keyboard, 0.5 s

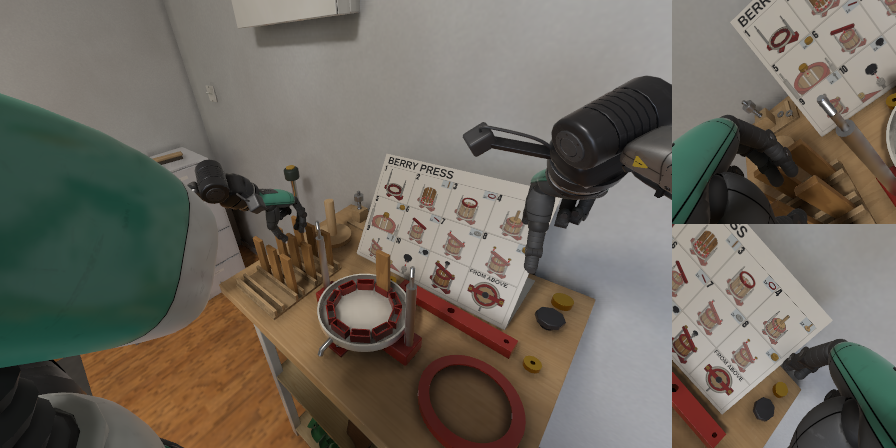R 259 287 359, 0 100 0, 48 0 88, 96, tips 15 -12 123, 23 106 124, 6 106 125, -10 40 66, -21 39 60. L -142 392 585, 10 99 11, -70 14 -70, 27, tips 15 -26 124, 24 -68 125, 6 -68 125, -10 -40 66, -21 -39 60. Base. Camera 580, -5 54 84, 100 10 0

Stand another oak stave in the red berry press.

L> a20 f17 s12
